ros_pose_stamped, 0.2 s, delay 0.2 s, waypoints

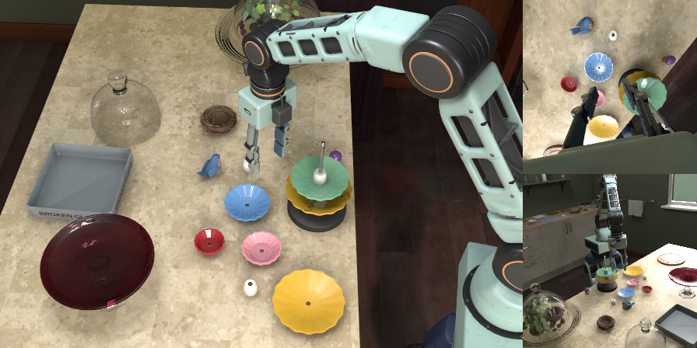R 502 -218 175, 1 0 -100, -59 -81 0, 55. Base. Camera 304 624 1143, 16 -62 -77, -97 -24 0
pose: {position: {x: 0.5018, y: -0.2180, z: 0.1748}, orientation: {x: 0.950, y: -0.311, z: 0.003, w: 0.000}}
gripper: {position: 0.0553}
base: {forward: 0.0000, left: 0.0000, turn_left: 0.000}

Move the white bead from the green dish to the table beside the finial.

pose: {position: {x: 0.4346, y: -0.2336, z: 0.2381}, orientation: {x: 0.951, y: -0.310, z: 0.000, w: -0.002}}
gripper: {position: 0.0440}
base: {forward: -0.0003, left: -0.0002, turn_left: 0.000}
